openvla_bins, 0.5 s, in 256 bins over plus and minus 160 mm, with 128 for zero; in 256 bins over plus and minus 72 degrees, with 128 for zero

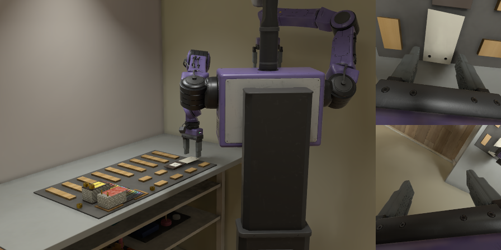R 340 -252 1930, 1 97 24, -100 1 0, 94. L 22 132 2121, 1 97 24, -74 -15 65, 64. Base. Camera 678, -1 -97 -24

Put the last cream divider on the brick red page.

128 128 128 128 128 128 255 128 137 130 128 128 128 174 128 128 128
